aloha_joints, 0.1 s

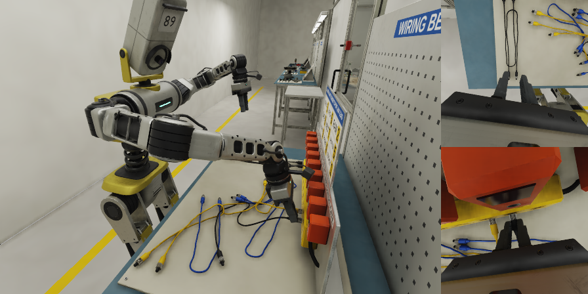R joints 94 28 -112 82 75 -58 63, 586 -140 72, 41 0 -91, 0 -100 0, 13. L joints 147 86 -121 126 -76 99 -151, 329 339 262, 19 -4 -98, -21 -98 0, 24. Torso joints 443. Base. Camera 554 -763 530, -27 88 -38, 95 30 0
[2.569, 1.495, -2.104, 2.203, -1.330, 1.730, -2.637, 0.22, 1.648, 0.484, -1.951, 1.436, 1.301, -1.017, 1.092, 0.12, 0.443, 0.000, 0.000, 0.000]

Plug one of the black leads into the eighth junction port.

[2.563, 1.487, -2.108, 2.194, -1.331, 1.723, -2.641, 0.22, 1.639, 0.472, -1.950, 1.400, 1.284, -0.994, 1.085, 0.00, 0.443, 0.000, 0.000, 0.000]
